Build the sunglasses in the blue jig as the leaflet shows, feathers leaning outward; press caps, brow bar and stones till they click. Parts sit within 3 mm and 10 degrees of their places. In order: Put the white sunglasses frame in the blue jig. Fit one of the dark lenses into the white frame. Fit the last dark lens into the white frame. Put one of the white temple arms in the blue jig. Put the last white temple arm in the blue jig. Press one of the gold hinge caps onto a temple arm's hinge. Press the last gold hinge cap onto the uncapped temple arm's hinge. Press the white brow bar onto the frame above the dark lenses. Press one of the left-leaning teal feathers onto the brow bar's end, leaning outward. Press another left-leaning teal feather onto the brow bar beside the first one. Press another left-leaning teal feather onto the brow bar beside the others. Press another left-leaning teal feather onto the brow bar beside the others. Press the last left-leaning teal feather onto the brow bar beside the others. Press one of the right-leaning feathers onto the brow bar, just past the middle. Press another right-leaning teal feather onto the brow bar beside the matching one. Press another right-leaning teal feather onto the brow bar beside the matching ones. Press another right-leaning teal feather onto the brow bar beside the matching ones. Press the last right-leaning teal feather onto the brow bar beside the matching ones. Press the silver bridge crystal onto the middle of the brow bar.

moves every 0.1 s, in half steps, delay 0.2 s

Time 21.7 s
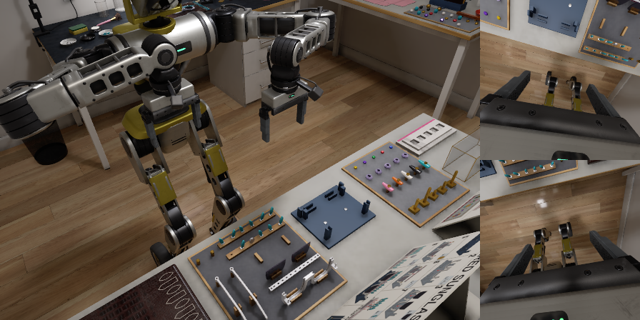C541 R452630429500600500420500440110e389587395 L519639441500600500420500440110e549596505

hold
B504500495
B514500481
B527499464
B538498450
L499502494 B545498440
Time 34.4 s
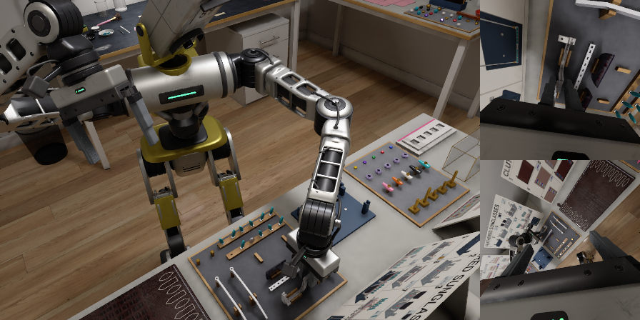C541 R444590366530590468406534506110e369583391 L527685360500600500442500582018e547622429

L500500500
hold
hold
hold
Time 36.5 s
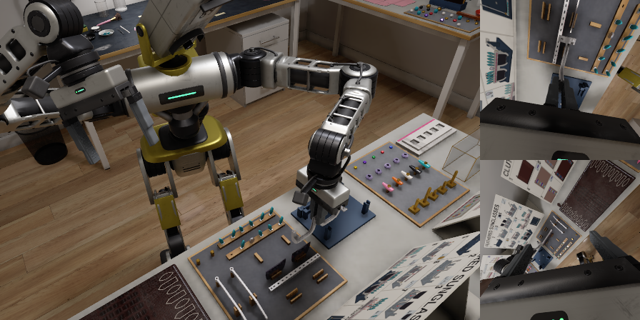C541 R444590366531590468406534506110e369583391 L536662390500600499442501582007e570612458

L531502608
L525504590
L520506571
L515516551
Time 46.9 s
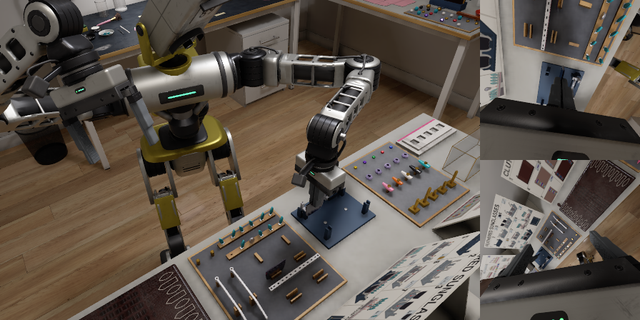C541 R444590366531590468406534506110e369583391 L537662401500600500443500582001e573612468

L553500597
L546502582
L536508562
L525518544
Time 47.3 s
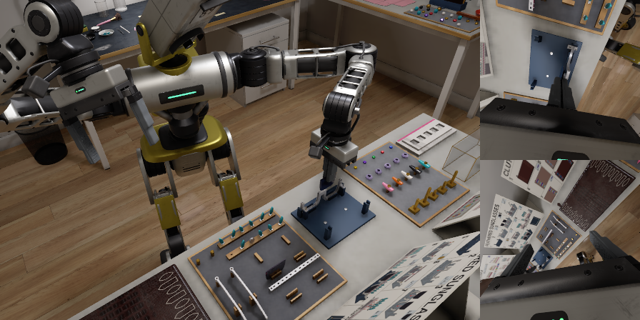C541 R444590366531590468406534506110e369583391 L549662422500600499443501582001e576614492

L515536526
L508550512
L504546505
L501534502502500499500
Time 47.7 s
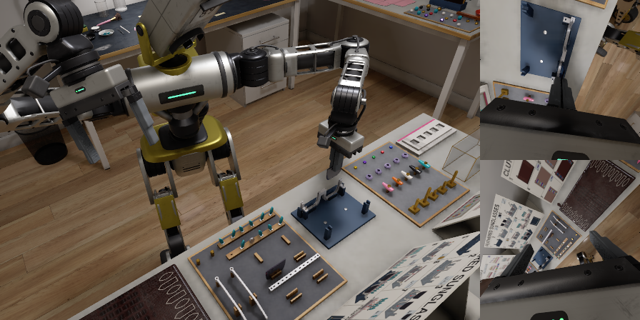C541 R444590366531590468406534506110e369583391 L554668431500600499443500582001e575616500

L500520500
hold
hold
hold
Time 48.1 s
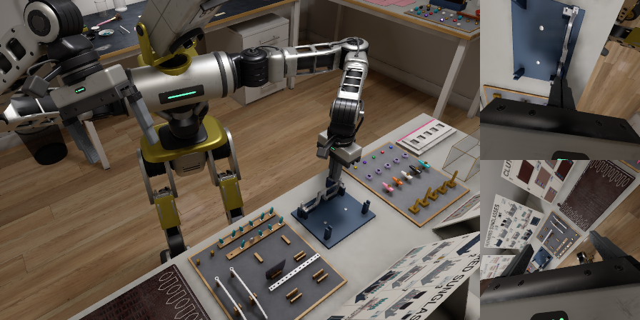C541 R444590366530590468406534506110e369583391 L554674431500600500443500582001e575617500

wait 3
L500502500
L499506498
L499510498
L500510500
L500510500
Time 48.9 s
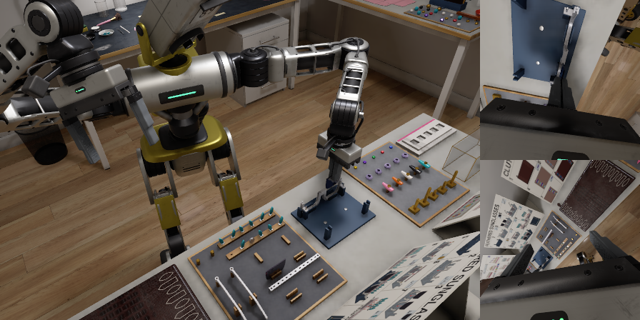C541 R444590366530590468406534506110e369583391 L554675431500600500443500582001e575617500

L500510500498500501500
L500512500
L501512502
L500510500
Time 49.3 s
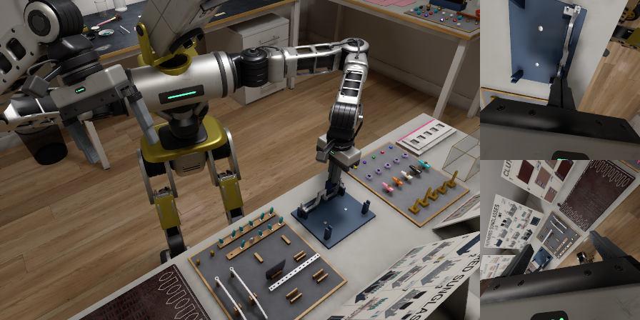C541 R444590366530590468406534506110e369583391 L554677431500600500443500582001e575617500

L500510500
L500510500
L500510500
L500510500
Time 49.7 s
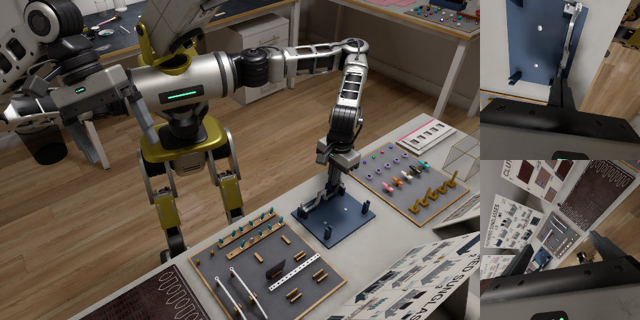C541 R444590366530590468406534506110e369583391 L554680431500600500443500582001e575617500

L500512500
L500512500
L500510500
L500510500
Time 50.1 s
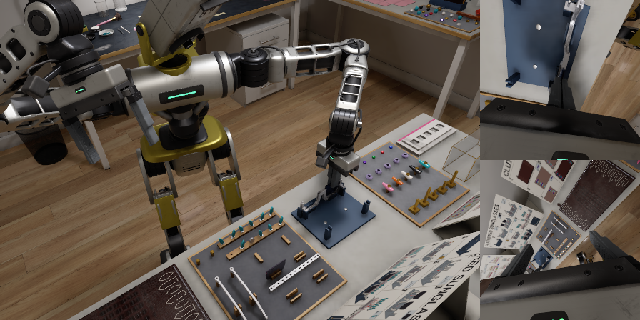C541 R444590366530590468406534506110e369583391 L554682431500600500443500582001e575618500

L500510500
L500508500
hold
hold
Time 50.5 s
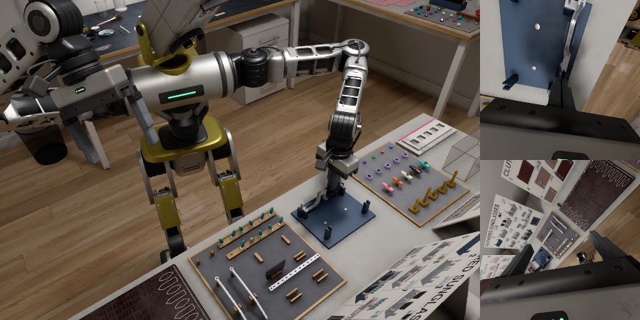C541 R444590366530590468406534506110e369583391 L554685431500600500443500582001e575618499

L500500500500500500513
L500498500
hold
hold
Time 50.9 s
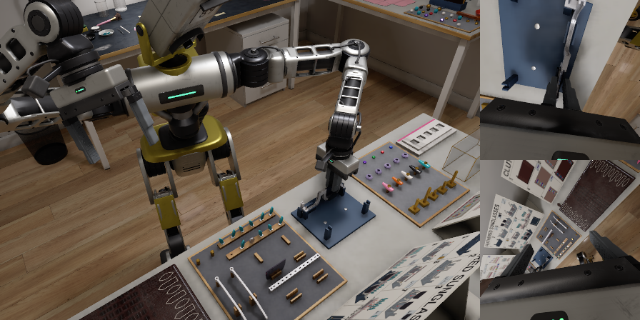C541 R444590366530590468406534506110e369583391 L554684431500600500443500582014e575618499

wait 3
L500480500
L500460500
L497450497
L495448494
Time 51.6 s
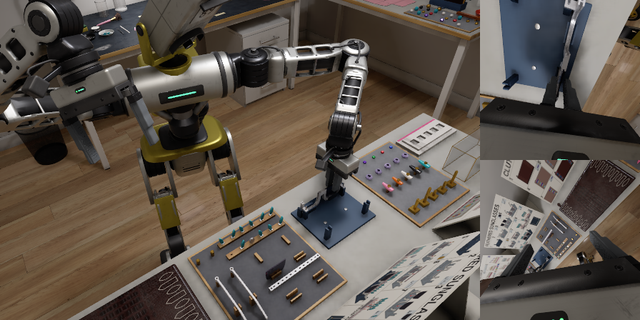C541 R444590366530590468406534506110e369583391 L554681431500600500443500582014e575617500

L491450489
L488454484
L486460478
Re498500501 L482468473e504486462
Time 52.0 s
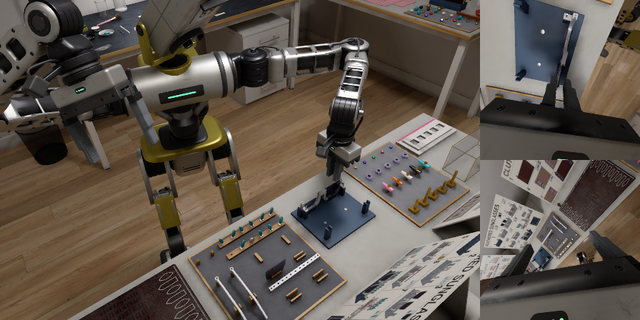C541 R444590366530590468406534506110e369583391 L553670429500600500443500582014e575616498

L477476467
L473480463500500500503
L467488457
L464494449
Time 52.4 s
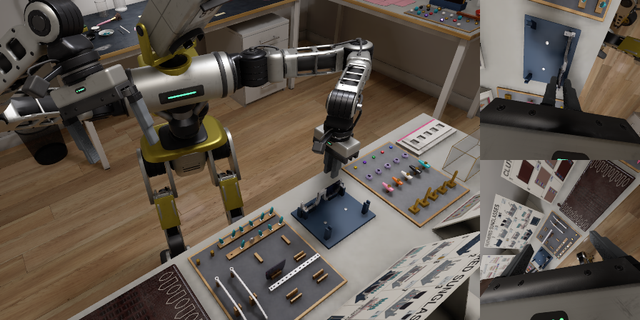C541 R444590366530590468406534506110e369583391 L548663423500600500443500582015e576614488

L453498435
L443498423500500500503
L435500411e470484390
L431500403
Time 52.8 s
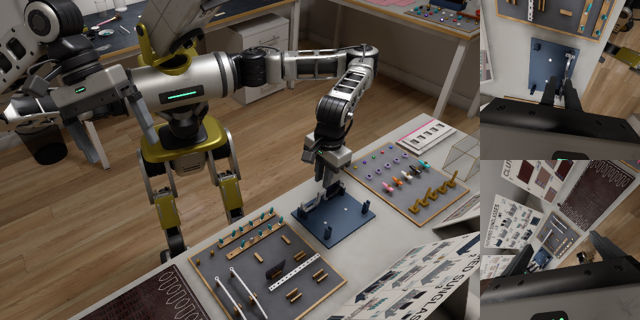C541 R444590366530590468406534506110e369583391 L539662410500600500443500582020e574612470

L428500400
L428500403498498501504
L434500409
L441500421
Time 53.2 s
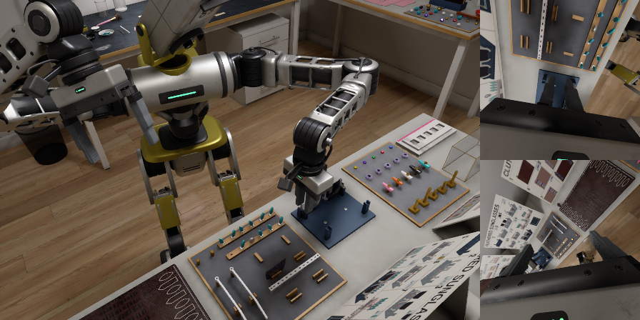C541 R444590366530590468406534506110e369583391 L524662389500600501443499582024e563610446

L455506436
L465512451
L477524464
L485536476e480508483
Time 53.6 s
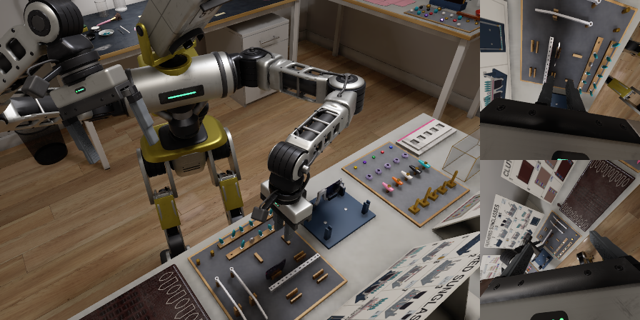C541 R444590366530590468406534506110e369583391 L512663373499600500442499582024e551611432

L492550488
L498556494499500498500
L500550497
L500536500
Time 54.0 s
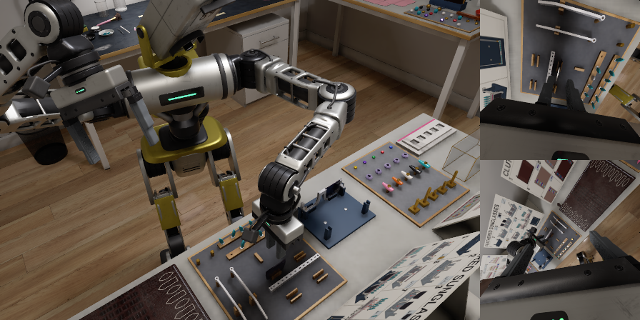C541 R444590366531590468406534506110e370584391 L509672368500600500442500582024e548615429

L500520500
hold
hold
hold
